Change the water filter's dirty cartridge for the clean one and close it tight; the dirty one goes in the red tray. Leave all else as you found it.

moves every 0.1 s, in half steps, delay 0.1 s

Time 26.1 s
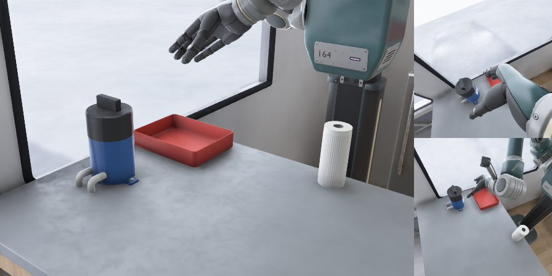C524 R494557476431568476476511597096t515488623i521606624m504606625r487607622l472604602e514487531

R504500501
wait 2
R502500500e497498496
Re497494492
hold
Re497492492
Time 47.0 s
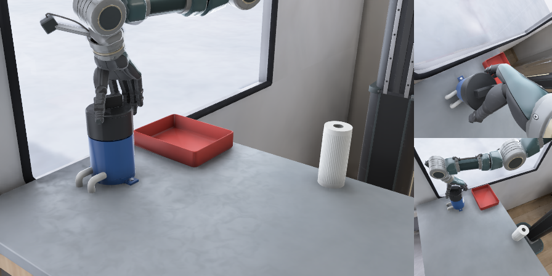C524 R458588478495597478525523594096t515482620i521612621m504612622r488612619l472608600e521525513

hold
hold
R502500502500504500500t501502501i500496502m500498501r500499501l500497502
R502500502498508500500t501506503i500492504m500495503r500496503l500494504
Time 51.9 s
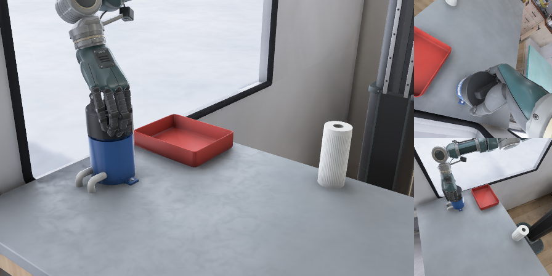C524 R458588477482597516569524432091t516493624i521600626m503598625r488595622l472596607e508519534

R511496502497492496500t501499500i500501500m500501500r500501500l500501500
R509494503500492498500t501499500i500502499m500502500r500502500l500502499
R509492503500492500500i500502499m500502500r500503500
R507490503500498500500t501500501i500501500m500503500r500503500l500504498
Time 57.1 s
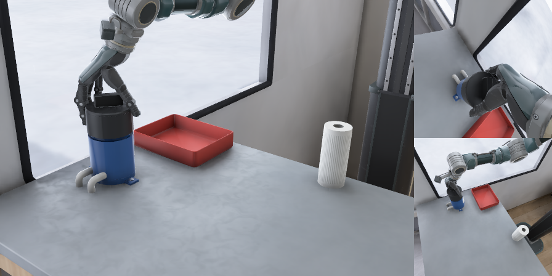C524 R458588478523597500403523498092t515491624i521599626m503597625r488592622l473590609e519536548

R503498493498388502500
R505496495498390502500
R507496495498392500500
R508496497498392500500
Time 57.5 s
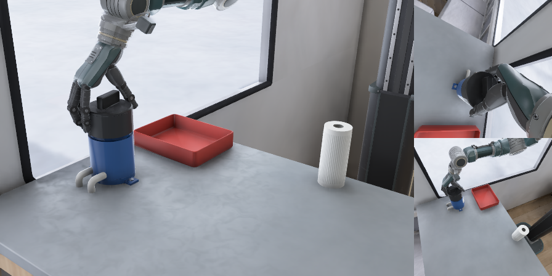C524 R458588477515597518435523427092t515492624i520600626m503597625r488592622l473590609e514530554

R510494496496392503500
R512490498496392503500
R512488500498390500500
R512486500498390500500
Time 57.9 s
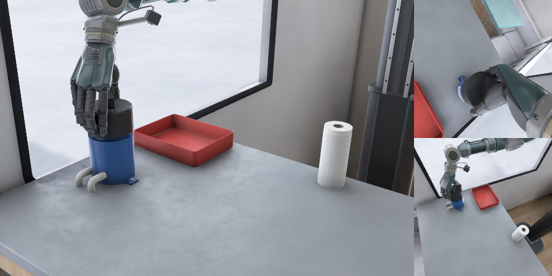C524 R458588477498597524507524403091t514492624i520600626m503598625r488592622l473590609e509524547

R514486500496400501500
R512486502496418499500
R511490502498448498500t501538502i500479502
hold
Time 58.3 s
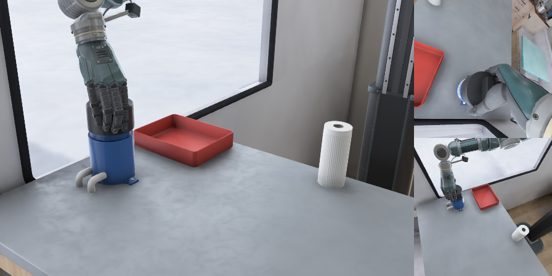C524 R459586477485597516566523428092t515492624i521600626m503598625r488592622l473590609e507519536

hold
hold
R505500503500500500500
hold
R505494503
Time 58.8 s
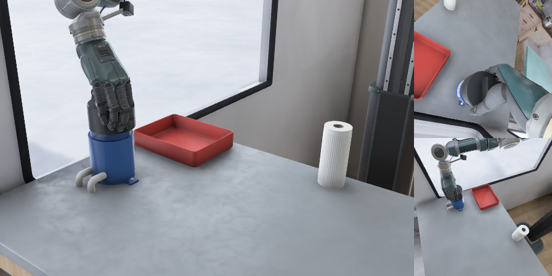C524 R459586477484597516569522431091t515493624i521600625m503598625r488592622l473590609e507519535

R504480501t501536503i499478503m501480499
R504462499500506500500
R506444497500512500500
R515442493500520500500
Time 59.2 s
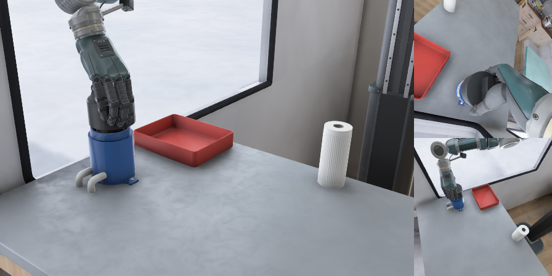C524 R459581477485597516567522429092t515492624i521600626m503597625r488592622l473590609e506518539

R538454475500530500500
R560474460500538500500
R576488447500546500500
R581500442502552500500
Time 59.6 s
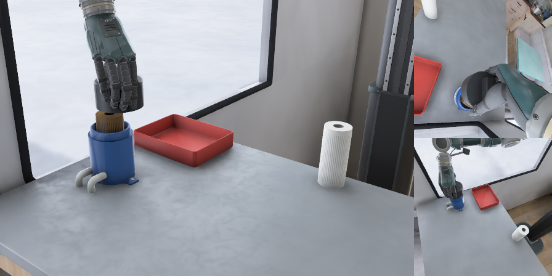C524 R468573471489597519548523415092t515492624i521600626m503597626r488591622l473591609e509523545

R581510442502556500500e521530505
R574524447500558500500
R562548459500558500500
R546574472500558498500
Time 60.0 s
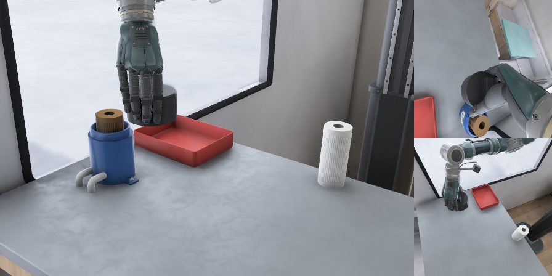C524 R484577459497597523510523403092t515492624i521600626m503597626r488591622l473591609e514530545

R524592486500556500500
R509600494500552500500
R504604499500544500500
R502596502500534500500
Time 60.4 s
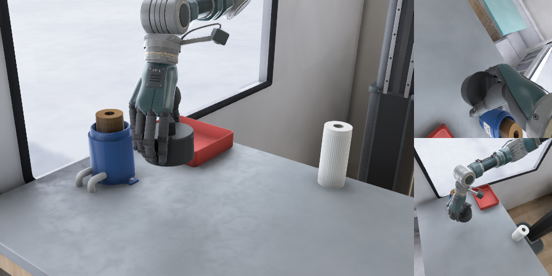C524 R489597455507597522472523407092t515492624i521600626m503597626r488591622l473591609e523539543

R502574502500518502500
R503550504t501536503
R502530502
R502516502500500500500
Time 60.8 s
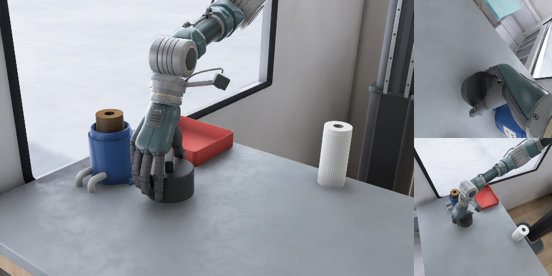C524 R489612456509597522461524411092t515492624i521600626m503597626r488591622l473591608e527542540

hold
hold
R502498500500504500500t500530503i499481502m501484499l500501500
R502498500500508500500t500512502i499492501m501493500
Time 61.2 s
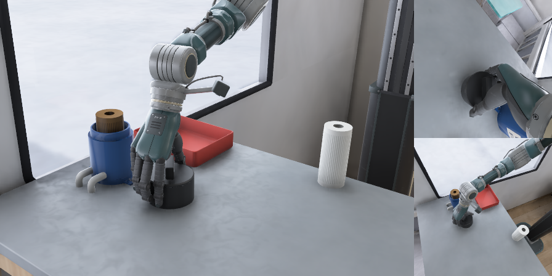C524 R489613456510597522461524411092t516492624i521600626m503597626r488591622l473591608e527542540

R502498502500510500500t500499500i500501500m500501500
R502498502500510500500r500501500
R504498501500508500500t500499499i500502500m500502500r500503500l500502499
R504494499500506502500t500498499i500501500m500502500r500504500
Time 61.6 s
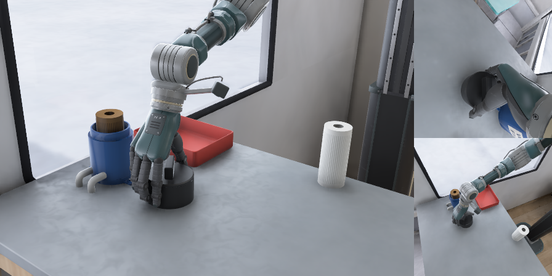C524 R489613456511597521455524414096t515488623i521602625m503599626r488592622l473592608e528543540

R504470499500498502500t500496497i500504499m500505500r500506500l500505498
R502440502498492500500t500489494i500511494m500515495r500515499l500511495
R499412506492498499500t500488493i500515492m501515493r500518496l500516491
R497398509486510498500t497493496i500513493r500514495
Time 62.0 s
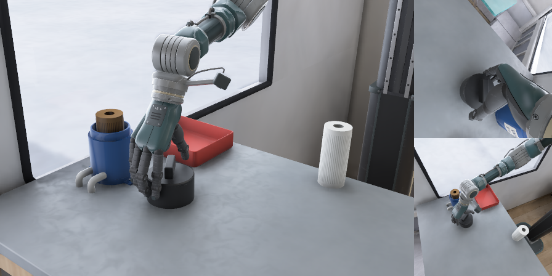C524 R489605456510597520456522413096t516481619i521608623m503610623r488605621l473601604e525541545

R496400513477532498500t499499500i500509495r500509495
R493412517469550497500t502501501i500506496m500502500r500505497l500505496
R490424526463560496500m500501500l499504497
R485434531461566496500t500500499i500504497
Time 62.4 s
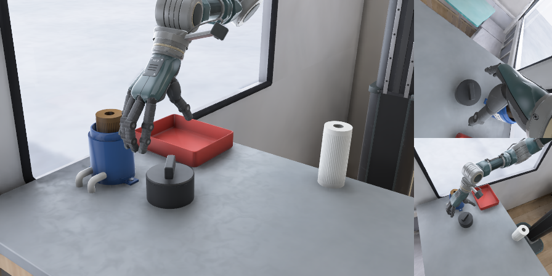C524 R487585458514599497434507425096t516478618i521615620m504617619r488617616l473612597e527543557

R478446540459568497500i500504497
R473460547459566497500i500504497
R469474556459566497500t500499500i500504497
R465488559459568497500i500504497
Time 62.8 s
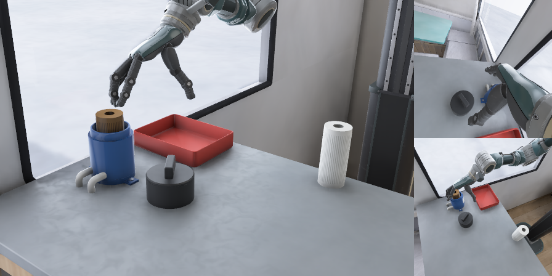C524 R482573465506592462406492466096t515478617i521616620m504617619r488617615l472614595e541551566

R464500561461568496500i500504497
R464510563461566496500i500503497
R462518565461564496500i501503497e586526480
R462522565465558498500i501503497e554512493
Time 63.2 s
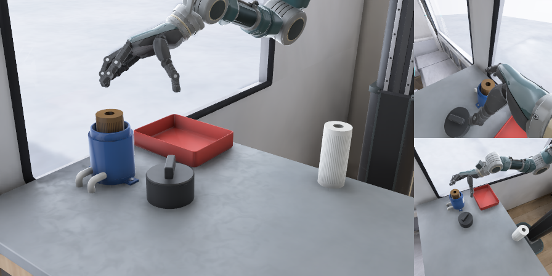C524 R472572477484576438402493517096t515477617i521616620m504617619r488617615l472614595e561558564

R465522557473546498500i500504497e525504504
R473518543482532499500i500504497e507500507
R486508523490518500500i500504497e501500506
R497502507e498500502
